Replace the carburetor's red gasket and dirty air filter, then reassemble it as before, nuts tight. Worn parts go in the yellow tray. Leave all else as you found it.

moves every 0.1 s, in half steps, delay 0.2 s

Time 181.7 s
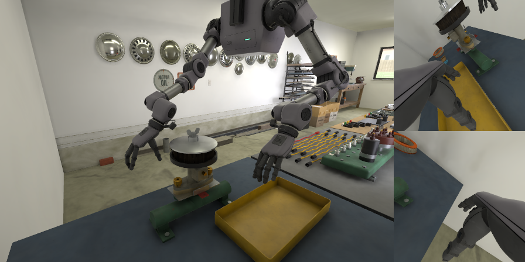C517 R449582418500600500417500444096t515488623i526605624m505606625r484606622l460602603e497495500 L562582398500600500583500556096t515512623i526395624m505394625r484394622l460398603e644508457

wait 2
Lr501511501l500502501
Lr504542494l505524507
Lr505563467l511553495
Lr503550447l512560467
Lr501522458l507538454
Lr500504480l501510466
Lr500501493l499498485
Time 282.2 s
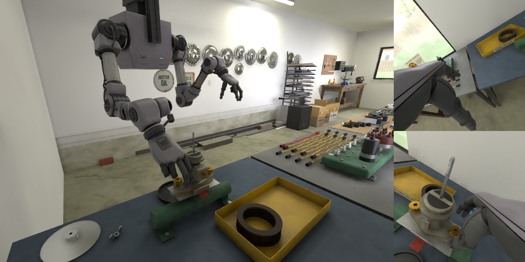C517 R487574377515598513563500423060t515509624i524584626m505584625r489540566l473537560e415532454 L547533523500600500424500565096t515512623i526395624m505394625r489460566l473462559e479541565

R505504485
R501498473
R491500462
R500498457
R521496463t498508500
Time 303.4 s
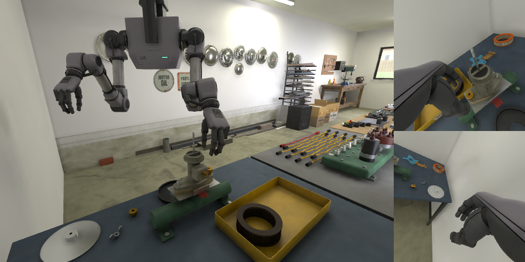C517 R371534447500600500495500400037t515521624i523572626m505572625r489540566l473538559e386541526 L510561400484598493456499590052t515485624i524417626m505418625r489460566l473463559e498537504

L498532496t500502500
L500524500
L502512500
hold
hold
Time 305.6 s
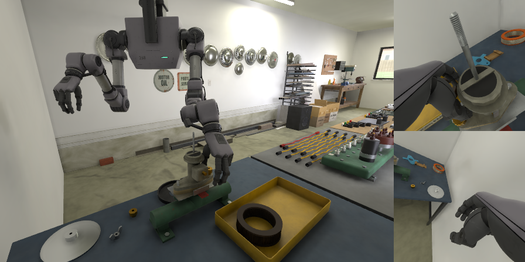C517 R371534447500600500495500400037t515521624i523572626m505572625r489540566l473538559e386541526 L511577384482598490451500587063t517494624i524416626m505415625r489460566l473463559e498531491

L516504541
L490506543t495504500
L470506535t497508500
L457506512t499511500
L455504490t503513500
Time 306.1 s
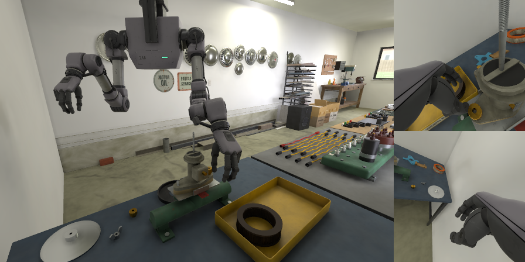C517 R371534447500600500495500400037t515521624i523572626m505572625r489540566l473538559e386541526 L518577389483598490451501587051t513482624i524416626m505415625r489460566l473463559e503533496

L466502468t508509500
L488498459t510501500
L518496463t508496501
L535498478t504495500
L540500504t501494500
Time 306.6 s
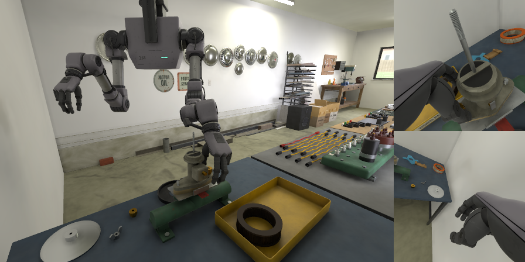C517 R371534447500600500495500400037t515521624i523572626m505572625r489540566l473538559e386541526 L510577386482598490452500588067t514498624i524416626m505415625r489460566l473463559e497532493

L535502524t497494500
L520504541t495498500
L498506548t493503501
L472508537t492509501
L457510522t493516501
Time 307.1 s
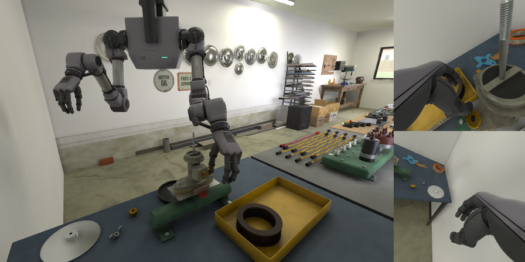C517 R371534447500600500495500400037t515521624i523572626m505572625r489540566l473538559e386541526 L518576386483598489451501587052t521483624i524416626m505415625r489460566l473463559e503532494

L452510498t497522501
L455512482t503527501
L471512471t509530501
L487512471t516529501
L503512484t520527501
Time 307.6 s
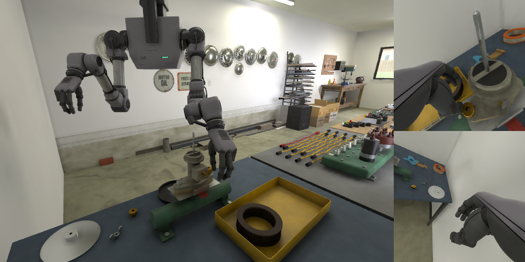C517 R372534447500600500495500400037t515521624i523572626m505572625r489540566l473538559e386541526 L514575387485598490452501588047t501478622i524416626m505415625r489460566l473463559e499533495

L516512505t518524500
L526510531t510519498
L518508545t502515498
L498508550t494516497
L480508547t488520497
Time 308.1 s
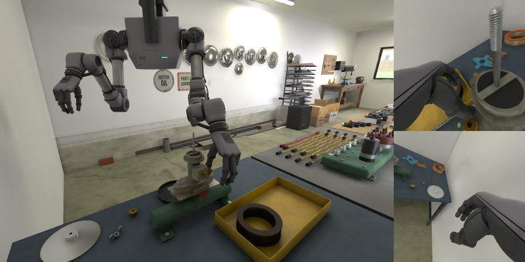C517 R371534447500600500495500400037t515521624i523572626m505572625r489540566l473538559e386541526 L517576383482598489452501588062t527493625i524416626m505415625r489460566l473463559e502531491

L466510532t485526497
L465512516t482527498
L477508489t485511498
L492496462t496490502
L512498463t500485503
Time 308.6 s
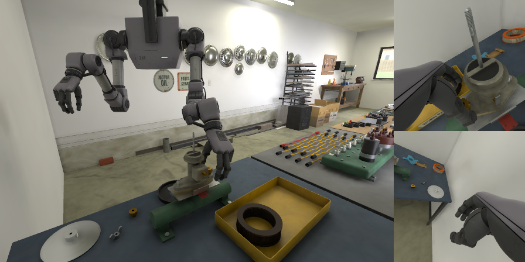C517 R371534447500600500495500400037t515521624i523572626m505572625r489540566l473538559e386541526 L512577390483598490451500587075t519505622i524416626m505415625r489460566l473463559e498534497

L529502477t501486502
L540500496t500488501
L541500516t496489500
L526504539t494494500
L504506546t494500499
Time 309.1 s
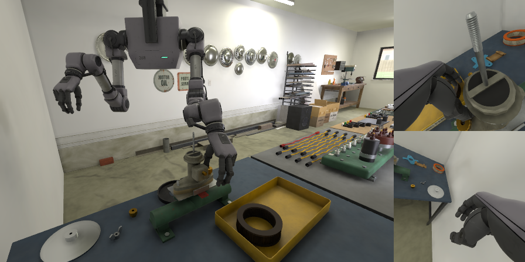C517 R370534447500600500495500400037t515521624i523572626m505572625r489540566l473538559e386541527 L514576383482598490451500587061t520492625i524416626m505415625r489460566l473463559e500530490

L478506537t495505500
L461504524t497510500
L456504500t501512501
L459504478t505514501
L474502461t509509501
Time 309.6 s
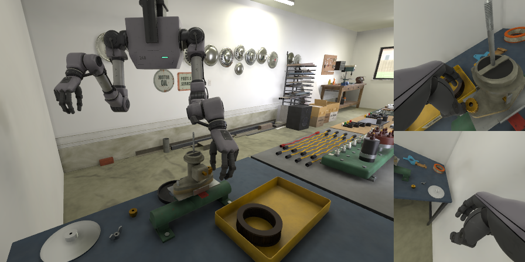C517 R371534447500600500495500400037t515521624i523572626m505572625r489540566l473538559e386541526 L516576391483598490451501587049t508480623i524416626m505415625r489460566l473463559e501534498

L500498458t513499501
L529496471t509494501
L542496490t505492500
L539498514t500491500
L530500533t497494500
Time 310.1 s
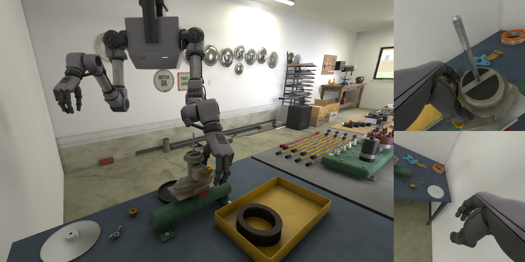C517 R371534447500600500495500400037t515521624i523572626m505572625r489540566l473538559e386541526 L512577383482598490452500587068t519499624i524416626m505415625r489460566l473463559e499531491

L506504544t495499500
L484506543t493506501
L465508528t491513501
L457508512t491523502
L460510494t493531502
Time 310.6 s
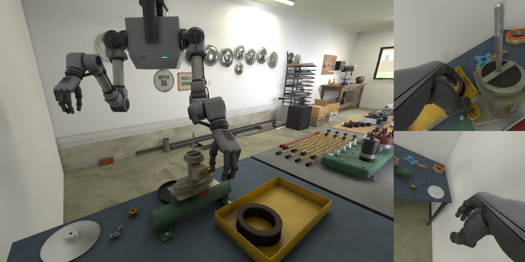C517 R371534447500600500495500400037t515521624i523572626m505572625r489540566l473538559e386541526 L517576388483598489451501587041t522472622i524416626m505415625r489460566l473463559e502533496

L469510479t496537502
L495512478t497539500
L521510483t497531497
L540504496
L543500514t496506498
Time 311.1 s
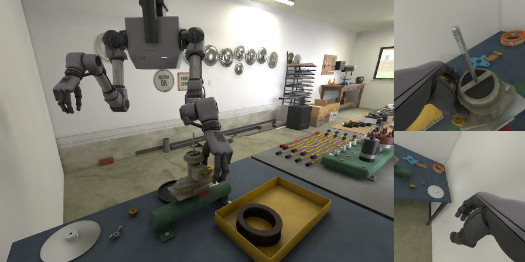C517 R370534447500600500495500400037t515521624i523572626m505572625r489540566l473538559e386541526 L510576384482598490451500587064t514495625i524416626m505415625r489460566l473463559e498531492

L534500534t491498500
L522500545t486493500
L504498540t484486501
L479498521t491484500
L458500500t502488501
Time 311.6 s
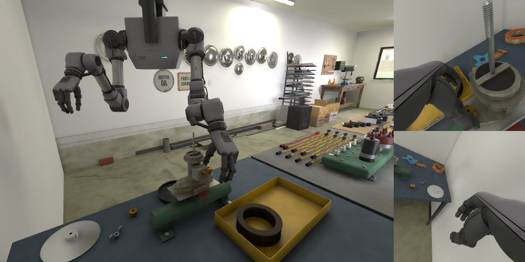C517 R370534447500600500495500400037t515521624i523572626m505572625r489540566l473538559e386541526 L516577388483598490450500587080t517511622i524416626m505415625r489460566l473463559e502533495

L465500484t505492502
L484498467t506495502
L504498460t505494501
L525498469t503493501
L537498484t501492500
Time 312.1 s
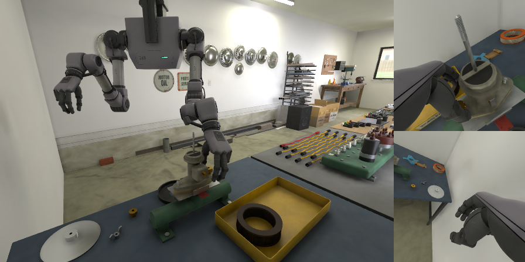C517 R371534447500600500495500400037t515521624i523572626m505572625r489540566l473538559e386541526 L510577387482598490451500587065t514496624i524416626m505415625r489460566l473463559e497532494

L530500497t499495500
hold
Lt498501500
Lt499503500
L502502502
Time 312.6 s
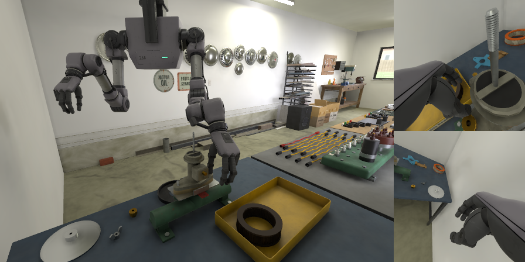C517 R371534447500600500495500400037t515521624i523572626m505572625r489540566l473538559e386541526 L516576383483598490451500587057t516487624i524416626m505415625r489460566l473463559e501530490

L511502516t499504500
L517500529
L508502542t497506500
L488506543t497509500
L467506530t498513500
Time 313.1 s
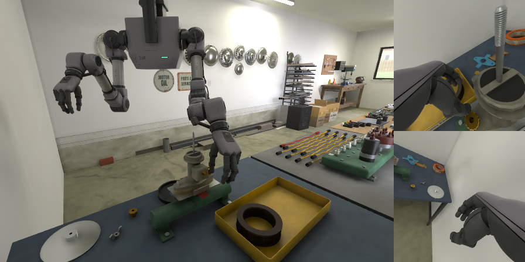C517 R371534447500600500495500400037t515521624i523572626m505572625r489540566l473538559e386541526 L517576385483598490451501587054t517485625i524416626m505415625r489460566l473463559e503531493

L455504514502500498500t501514500
L453500516507500488500
L465498528513500477500t505504500
L483500525511500481500t502497500
Lt501494500
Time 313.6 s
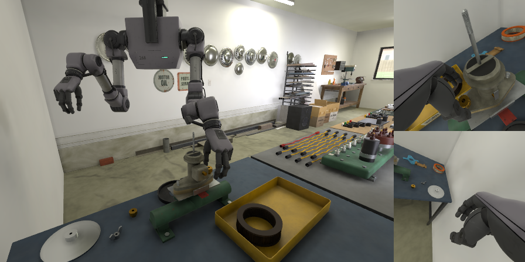C517 R371534447500600500495500400037t515521624i523572626m505572625r489540566l473538559e386541526 L511576392487599492452500588065t513496624i524416626m505415625r489460566l473463559e497534498

hold
hold
Li500501500m500502500
Lt500496500i500504500m500505500
Lt500495500m500505500
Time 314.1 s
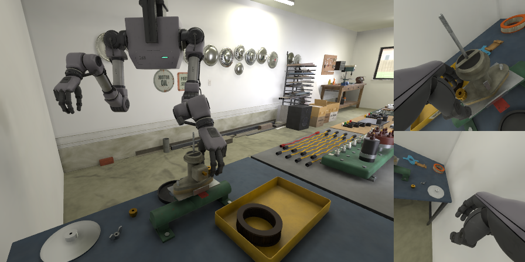C517 R371534447500600500495500400037t515521624i523572626m505572625r489540566l473538559e386541526 L509576396495600497452500587061t515491624i524416626m505415625r489460566l473463559e492535499

Lt500495500i500505500m500505500
Lt500495500i500505500m500505500
Lt500496500i500505500m500505500
Lt500496500i499506500m500505500
Lt500496500i499506500m500505500
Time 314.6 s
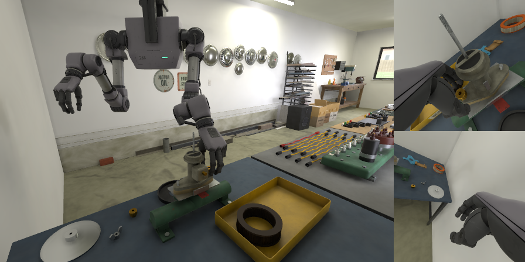C517 R371534447500600500495500400037t515521624i523572626m505572625r489540566l473538559e386541526 L509576396495600497452500588047t515485624i523423626m505423625r489460566l473463559e492535499

Lt500496500i499506500m500505500
Lt500496500i499506500m500505500
Lt500496500i499506500m500505500
Lt500496500i499506500m500505500
Lt500496500i499506500m500505500
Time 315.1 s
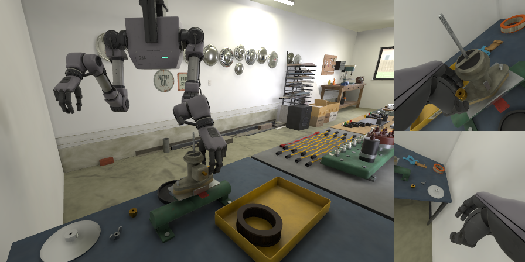C517 R371534447500600500495500400037t515521624i523572626m505572625r489540566l473538559e386541526 L509576396495600497452500588033t515479624i522432626m505431625r489460566l473463559e492535499

Lt500495500i499507500m500505500
Lt500495500i500501499m500505500
L500500502t500495500m500501500
Lt500499500i500505499m500502499
Lt500492498i499511498m500506497r500500499l500500499
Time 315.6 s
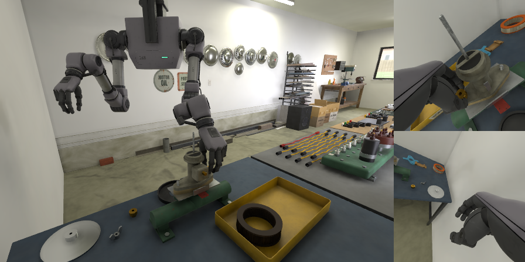C517 R371534447500600500495500400037t515521624i523572626m505572625r489540566l473538559e386541526 L509576395495600497452500587022t515473625i522436626m505437626r489460566l473463559e492534499

Lt501485495i499514496m500510495r500500497l500500497
Lt502479493i499516495m500512495
Li499515495r500500497l500500497
Lm500510496r500500497l500500498
Ll500500498
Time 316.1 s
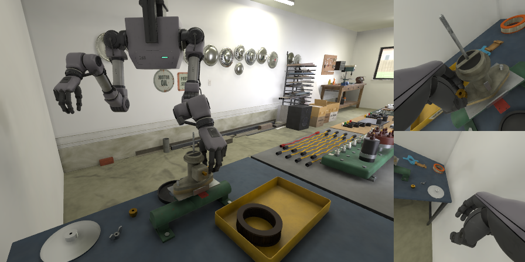C517 R371534447500600500495500400037t515521624i523572626m505572625r489540566l473538559e386541526 L509576395495600497452500588018t515472624i522438626m505438625r489460563l473463557e492535499

Lr500500497l500500498
hold
Lt502485496i499511497m500508497l500500499
Lt500495499i500504499m500503499r500500501
Lt500501500i500499500m500499500l500500501
hold
Lt500501500m500499500
Li500500499
Lt500503500i500498500m500497500
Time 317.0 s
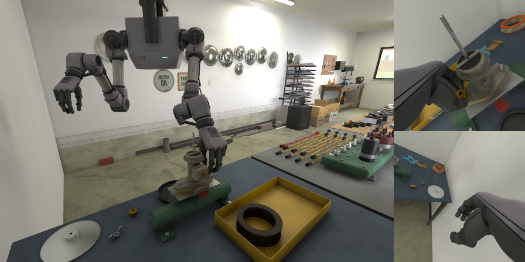C517 R371534447500600500495500400037t515521624i523572626m505572625r489540566l473538559e386541526 L509576396495600497452500588022t515473624i522436626m505436626r489460560l473463555e492535499

Lt500506500i501492499m500493499r500500502l500500502
Lt500509500i501487499m500488499r500500504l500500503
Lt500510500i501488499m500489500r500500504l500500504
Lt500511500i501490500m500490500r500500503
Lt500511500i501492500m500491500r500500502
Lt500507500l500500501
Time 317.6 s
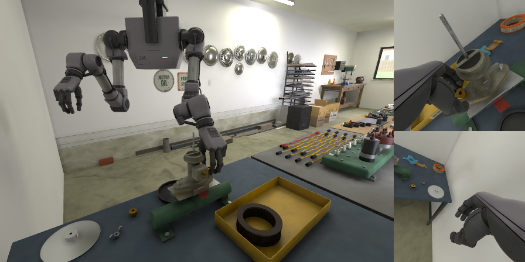C517 R371534447500600500495500400037t515521624i523572626m505572625r489540566l473538559e386541526 L509576396495600497452500587043t515482624i523424625m505425625r489460564l473463558e492535499

Lt500502500
hold
hold
L500500498498500502500
L505506488493500514500
L513510479487500525500
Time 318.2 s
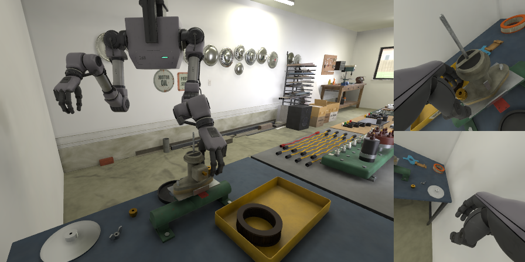C517 R371534447500600500495500400037t515521624i523572626m505572625r489540566l473538559e386541526 L509576396495600497452500588060t515491624i524416625m505416625r489460566l473463559e492535499

L517506479489500519500
L511500481
L497500472
L490498462
L502496460t501496500
